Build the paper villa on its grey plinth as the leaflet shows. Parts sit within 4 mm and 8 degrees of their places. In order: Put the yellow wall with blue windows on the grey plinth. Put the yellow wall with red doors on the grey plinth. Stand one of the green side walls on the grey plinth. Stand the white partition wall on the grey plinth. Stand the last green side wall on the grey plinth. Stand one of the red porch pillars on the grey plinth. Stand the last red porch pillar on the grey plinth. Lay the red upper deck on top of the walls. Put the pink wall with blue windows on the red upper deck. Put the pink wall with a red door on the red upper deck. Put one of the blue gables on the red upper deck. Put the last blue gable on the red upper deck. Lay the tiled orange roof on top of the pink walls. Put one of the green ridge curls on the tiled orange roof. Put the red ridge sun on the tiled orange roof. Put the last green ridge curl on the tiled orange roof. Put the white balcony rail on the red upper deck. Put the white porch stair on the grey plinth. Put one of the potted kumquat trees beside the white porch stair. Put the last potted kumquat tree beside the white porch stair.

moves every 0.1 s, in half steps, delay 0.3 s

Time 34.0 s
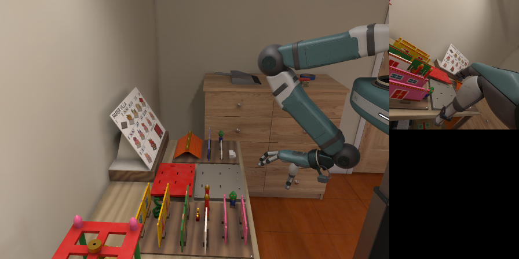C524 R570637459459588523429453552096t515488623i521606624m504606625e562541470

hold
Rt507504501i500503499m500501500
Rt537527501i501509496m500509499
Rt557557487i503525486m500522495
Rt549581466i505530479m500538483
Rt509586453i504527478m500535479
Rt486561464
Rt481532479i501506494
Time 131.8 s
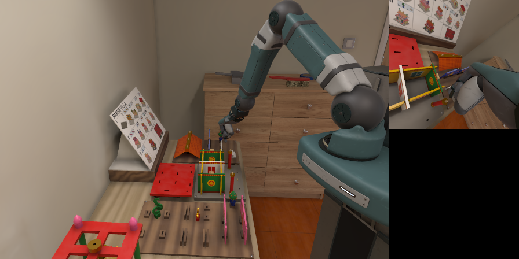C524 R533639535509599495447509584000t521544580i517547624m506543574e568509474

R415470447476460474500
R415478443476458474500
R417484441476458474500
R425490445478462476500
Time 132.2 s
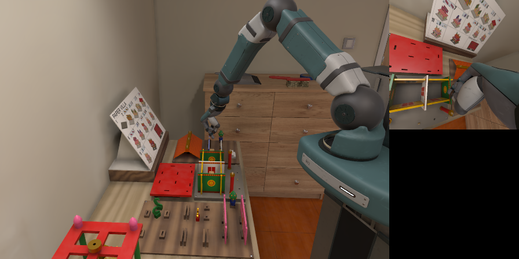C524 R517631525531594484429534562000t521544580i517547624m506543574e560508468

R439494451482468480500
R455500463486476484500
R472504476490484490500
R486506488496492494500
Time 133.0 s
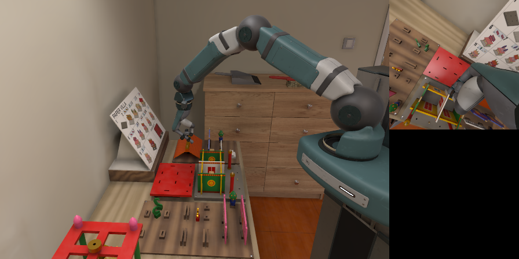C524 R498628509558580482424560524000t521544580i517547624m506543574e545520465

B499500502
B497500507
B495500516
B492500525
B489500534
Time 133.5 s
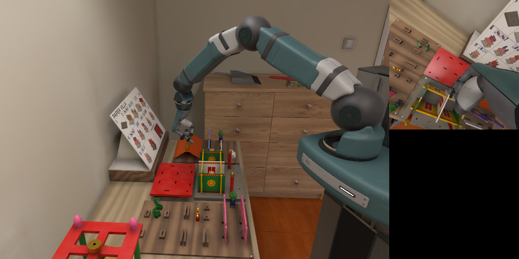C524 R498629509558580482424560523000t521544580i517547624m506543574e545520465

R500500498 B486499541
B484499549
B482499554
B480499560
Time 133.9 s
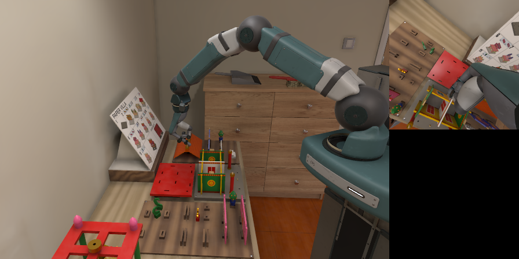C524 R494629501559580487422560517000t521544580i517547624m506543574e545520459

R500500500 B478499566
B476498571
B475498575
R501500498 B474498578
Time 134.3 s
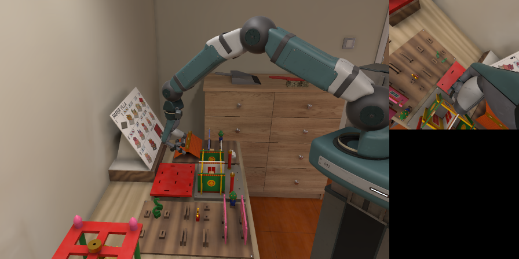C524 R489629482560580497420560503000t521544580i517547624m506543574e547520450

B473498579
B473498581
B473498582
B473498582
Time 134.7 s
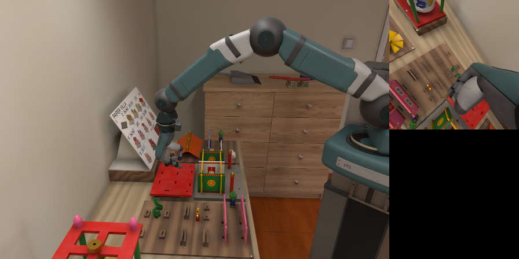C524 R489629452559580513422560482000t521544580i517547624m506543574e551520438

B473498580
B473498578
B475498575
B476498572
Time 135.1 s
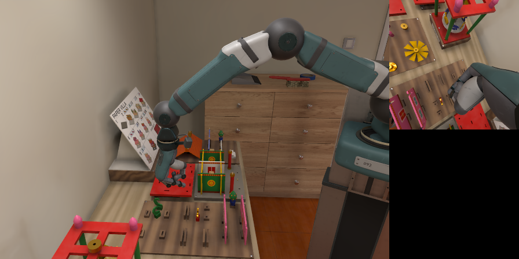C524 R494629428555580526428560466000t521544580i517547624m506543574e559520427

R499500498 B478498567
B479498561
B482498554
R498500501 B484499547
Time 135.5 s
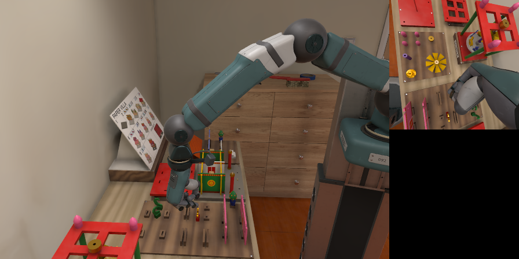C524 R504629406547580537437560450000t521544580i517547624m506543574e568520419

R498500501 B486499541
B488499535
B491499527
R500500500 B494499518
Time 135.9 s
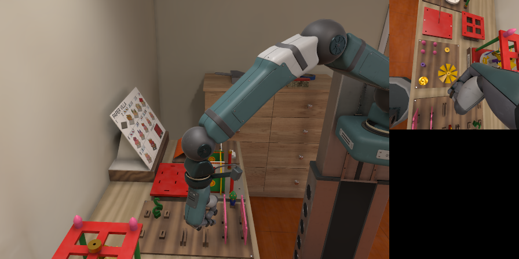C524 R515629392541580544446560441000t521544580i517547624m506543574e575520415

R498500501 B497499510
B498499504
B493499501
R501500502 B484499500
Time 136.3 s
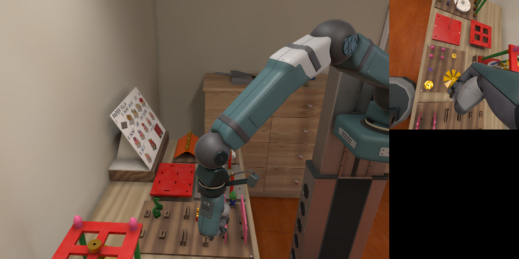C524 R520628386537580547450560437000t521544580i517547624m506543574e578520414

B474499498
B466500496
B458500494
B452500496
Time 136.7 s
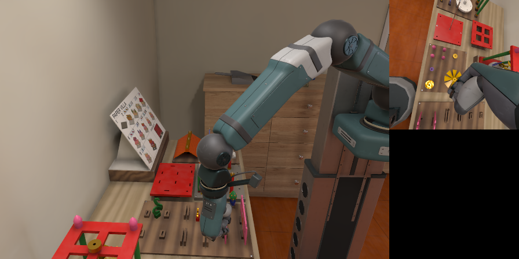C524 R521629391537580548451560437000t521544580i517547624m506543574e579520420

B445500497
B440500496
B436500496
B433501497
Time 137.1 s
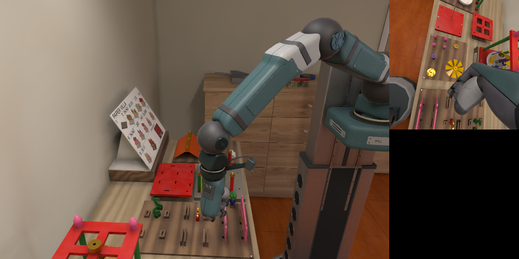C524 R521629408537580548451560437000t521544580i517547624m506543574e579520440

B431501497
B431501499
B431501500
B432501500
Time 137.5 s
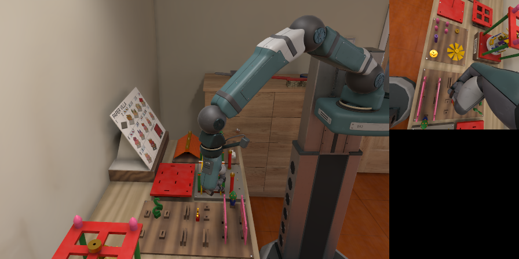C524 R522629437537580548451560437000t521544580i517547624m506543574e580520470

B434501501
B438500502
B443500502
B449500501
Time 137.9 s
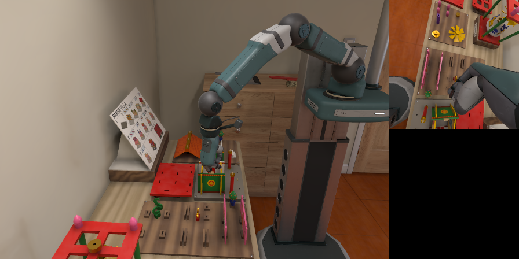C524 R522628468537580547451560437000t521544580i517547624m506543574e580520499

B455501500
B462501500
B470500502
B479500503
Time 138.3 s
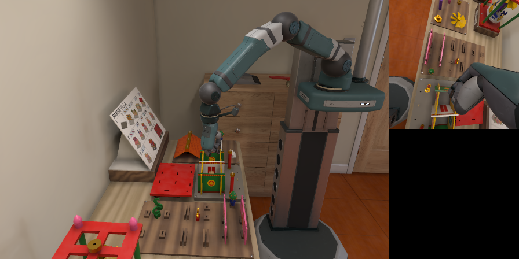C524 R523628492537580547451560437000t521544580i517547624m506543574e581520522

B488500501
B497500498
B505500493
B512500482
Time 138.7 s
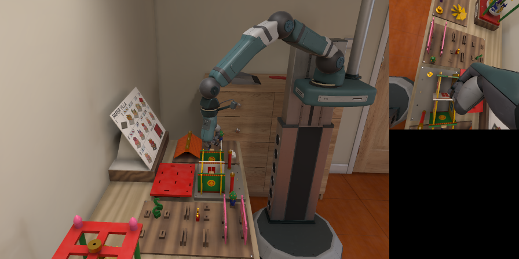C524 R523628503537580547451560437000t521544580i517547624m506543574e581520532

B520500470
R498500501 B527499459
B533499449
R498502501500502500500 B539498441
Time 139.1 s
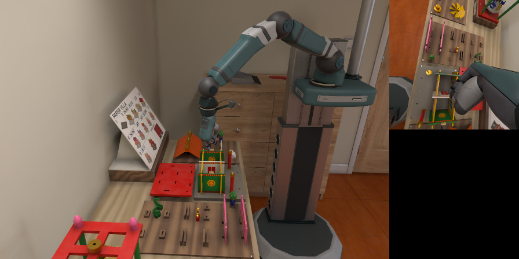C524 R520628506539580546448560439000t521544580i517547624m506543574e579520531

B544498434
B547497429
R499500498 B549497425
B551497422
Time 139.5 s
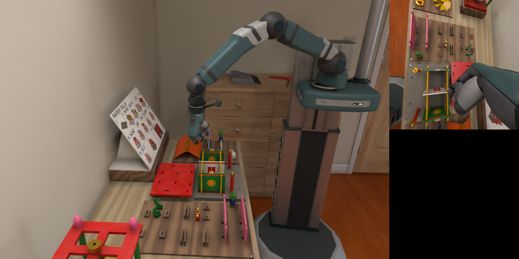C524 R506628513547580538438560450000t521544580i517547624m506543574e569520528

B552496422
B551496422
B548497427
B544497434
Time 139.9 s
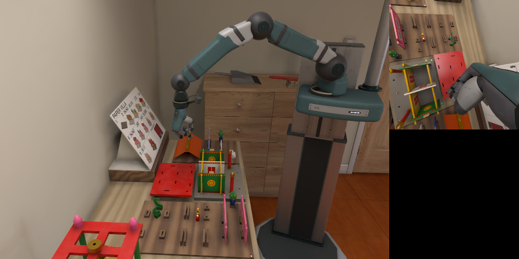C524 R493628524553580527429560463000t521544580i517547624m506543574e556520526

B541497438
B536498447
B529498457
B522499467
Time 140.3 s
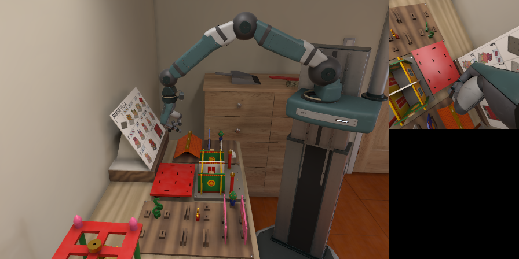C524 R482628540558580515423560480000t521544580i517547624m506543574e544520527

R502498501 B515499477
B508499489
R502500496500498500500
hold
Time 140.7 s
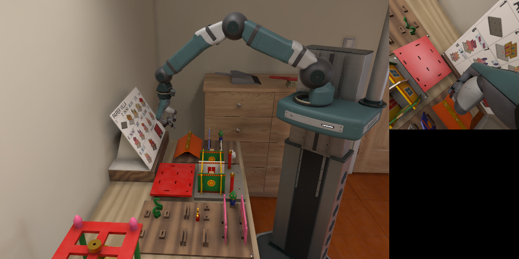C524 R477629549560580508421560490000t521544580i517547624m506543574e538520528

hold
hold
hold
R500504500
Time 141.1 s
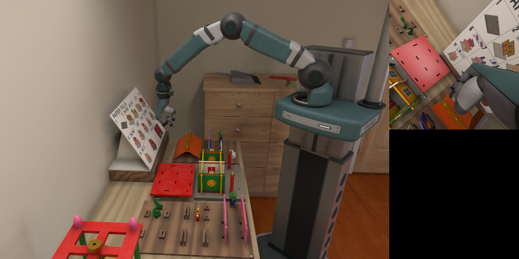C524 R477628549560580508421560490000t521544580i517547624m506543574e538520528

R500512500e500514500
R500526500e500528500
R500538500e500538500
R500548500e497544501
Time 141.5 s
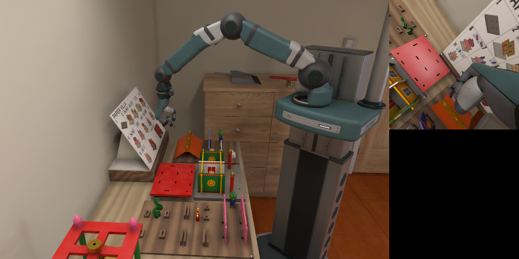C524 R477630549560580508421560490000t521544580i517547624m506543574e538521528

R500548500e497544501
R501542498e500540500
R501542498e500540500
R500538500e500540500
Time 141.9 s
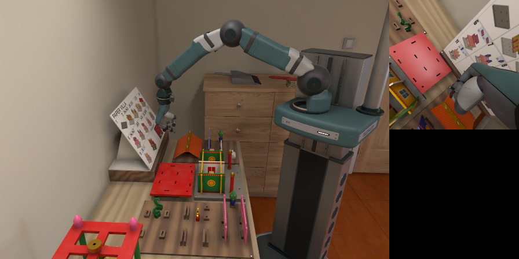C524 R477638549560580507421560490000t521544580i517547624m506543574e537531528

R500538500e500540500
R500538500e500540500
R500540500e500540500
R500538500e500540500
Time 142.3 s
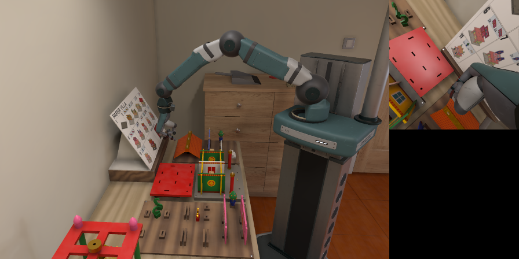C524 R477647549560580508421560490000t521544580i517547624m506543574e537539528

R500542500e500542500
R500542500e500542500
R500540500e500540500
R500536500e500538500
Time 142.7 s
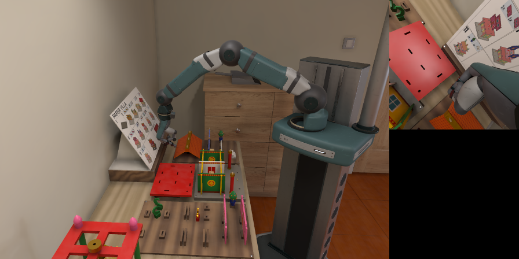C524 R477656549560580508421560490000t521544580i517547624m506543574e537548528

R500528500e503534499
R500516500e503522499
hold
hold
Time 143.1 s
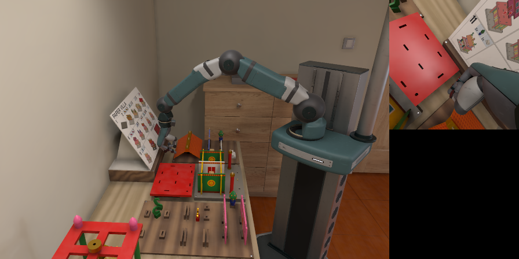C524 R477665549560580508421560490000t521544580i517547624m506543574e538557528

hold
hold
hold
R500488500
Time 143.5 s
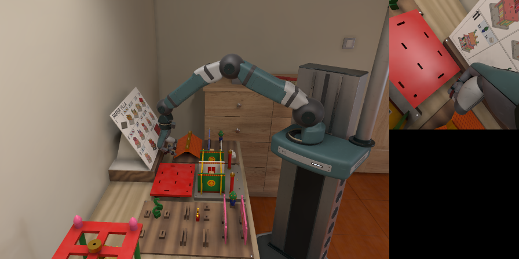C524 R477666549560580508421560490000t521544580i517547624m506543574e538557528

R501472498
R498452495500498500500
R492438488500496500500
R481436470500494500500
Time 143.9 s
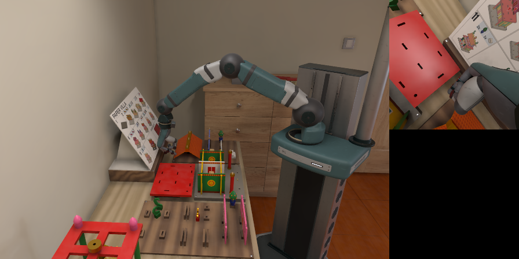C524 R477662549560580508421560490000t521544580i517547624m506543574e539556528

R470444450500490500500
R459458430500484500500
R452474416500482500500
R450492410501482498500
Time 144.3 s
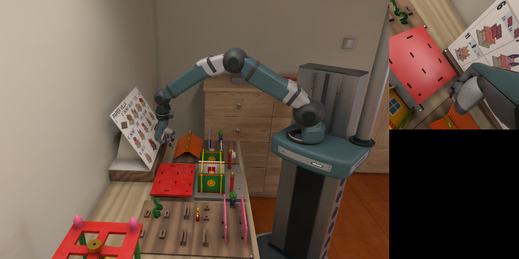C524 R472649541559580512421560485000t521544580i517547624m506543574e540551524

R453508407501482498500
R457524409500482500500
R462536413500482500500
R466552422500484500500
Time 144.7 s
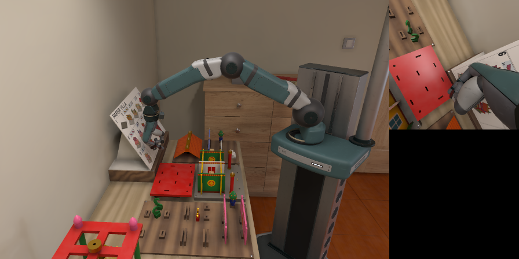C524 R461648521557580520425560474000t521544580i517547624m506543574e535556514

R472566433500488500500
R481570453499492502500
R490564472499496502500
R496546489499498502500
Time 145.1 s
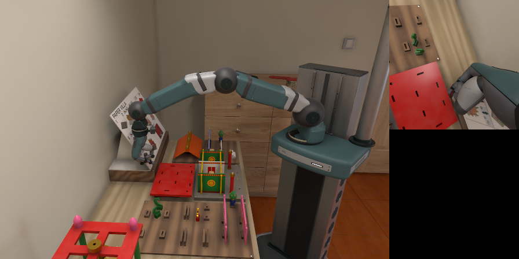C524 R455658507555579525428561466000t521544580i517547624m506543574e529569505

R497530497
R498516499
hold
R502500501500500500500
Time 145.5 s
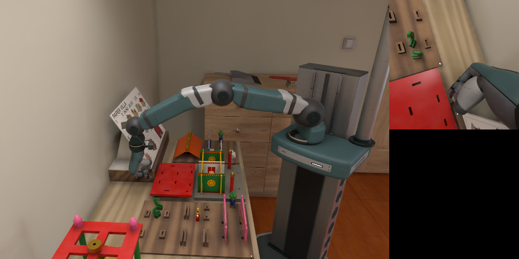C524 R453669503554580527428560465000t521544580i517547624m506543574e527577503

hold
Ri502507502
Ri502508502
Ri502508502
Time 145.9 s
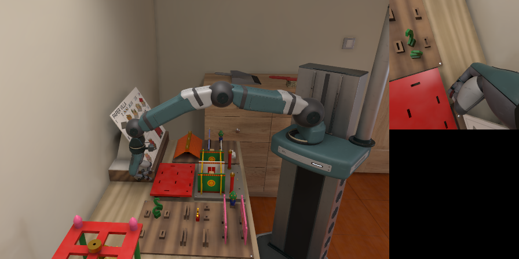C524 R453669503554580527428560465000t521544580i518549625m506543574e527578504

Ri501508502
Ri501508502
Ri500508502
Ri500508502
Ri500508502
Ri500508501
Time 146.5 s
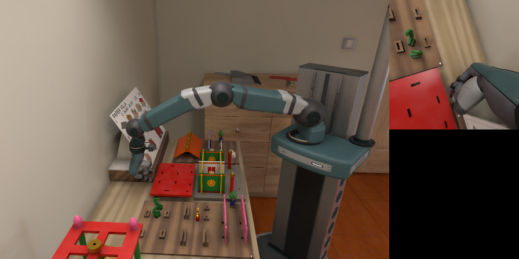C524 R453669503554580527428560465000t521544580i520555627m506543574e527577504

Ri500508501
Ri500508501
Ri501508501
Ri501508501
Ri502508501
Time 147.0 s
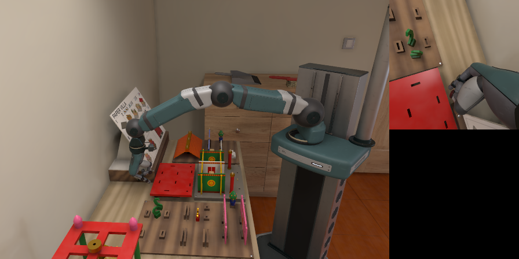C524 R453669503554580527428560465000t521544580i520563628m506543574e527577504

Ri502495499
Ri501492499
Ri500494499
Ri500502500
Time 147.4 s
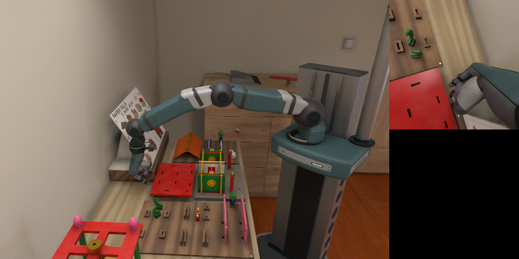C524 R453669503554580527428560465000t521544580i521571629m506543574e527577504

hold
hold
hold
hold
